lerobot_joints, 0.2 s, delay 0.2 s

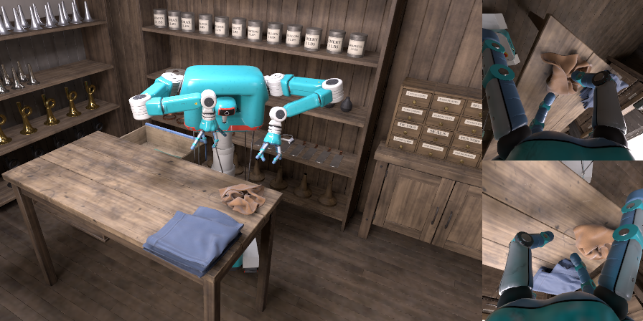R joints 83 38 -62 113 93 -98 51, 368 -81 1025, -1 0 -100, 77 64 0, 40, tips 0 -27 123, 96 0 109, 0 27 123, -97 0 108. L joints 85 68 -88 130 -113 60 133, 424 189 964, 36 -19 -91, 69 72 13, 40, tips 0 27 123, 96 0 109, 0 -27 123, -96 0 109. Torso joints 462. Base. Camera 1809 -87 1774, -86 9 -50, 9 100 3
{"right_j1.pos": 83.2, "right_j2.pos": 38.1, "right_j3.pos": -62.3, "right_j4.pos": 112.9, "right_j5.pos": 92.7, "right_j6.pos": -98.4, "right_j7.pos": 51.2, "right_grip.pos": 32, "right_thumb_x.pos": 0.0, "right_thumb_y.pos": -27.0, "right_thumb_z.pos": 123.2, "right_index_x.pos": 96.1, "right_index_y.pos": 0.0, "right_index_z.pos": 108.6, "right_middle_x.pos": 0.0, "right_middle_y.pos": 26.8, "right_middle_z.pos": 123.1, "right_ring_x.pos": -96.6, "right_ring_y.pos": 0.0, "right_ring_z.pos": 108.2, "left_j1.pos": 85.2, "left_j2.pos": 67.7, "left_j3.pos": -88.0, "left_j4.pos": 130.0, "left_j5.pos": -113.1, "left_j6.pos": 60.0, "left_j7.pos": 132.7, "left_grip.pos": 32, "left_thumb_x.pos": 0.0, "left_thumb_y.pos": 26.8, "left_thumb_z.pos": 123.0, "left_index_x.pos": 96.2, "left_index_y.pos": 0.0, "left_index_z.pos": 108.6, "left_middle_x.pos": 0.0, "left_middle_y.pos": -26.9, "left_middle_z.pos": 123.1, "left_ring_x.pos": -96.0, "left_ring_y.pos": 0.0, "left_ring_z.pos": 108.8, "t1.pos": 462.3, "forward.pos": 0.0, "left.pos": 0.0, "turn_left.pos": 0.0}

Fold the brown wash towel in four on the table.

{"right_j1.pos": 83.0, "right_j2.pos": 38.1, "right_j3.pos": -62.5, "right_j4.pos": 112.9, "right_j5.pos": 92.5, "right_j6.pos": -98.2, "right_j7.pos": 51.1, "right_grip.pos": 32, "right_thumb_x.pos": 0.0, "right_thumb_y.pos": -26.4, "right_thumb_z.pos": 123.1, "right_index_x.pos": 96.7, "right_index_y.pos": 0.0, "right_index_z.pos": 107.8, "right_middle_x.pos": 0.0, "right_middle_y.pos": 26.5, "right_middle_z.pos": 123.0, "right_ring_x.pos": -96.6, "right_ring_y.pos": 0.0, "right_ring_z.pos": 108.3, "left_j1.pos": 77.7, "left_j2.pos": 66.8, "left_j3.pos": -87.4, "left_j4.pos": 136.8, "left_j5.pos": -131.9, "left_j6.pos": 63.9, "left_j7.pos": 156.1, "left_grip.pos": 32, "left_thumb_x.pos": 0.0, "left_thumb_y.pos": 27.2, "left_thumb_z.pos": 122.9, "left_index_x.pos": 95.6, "left_index_y.pos": 0.0, "left_index_z.pos": 108.9, "left_middle_x.pos": 0.0, "left_middle_y.pos": -27.2, "left_middle_z.pos": 123.2, "left_ring_x.pos": -96.2, "left_ring_y.pos": 0.0, "left_ring_z.pos": 108.6, "t1.pos": 464.3, "forward.pos": 0.1, "left.pos": 0.0, "turn_left.pos": 0.0}
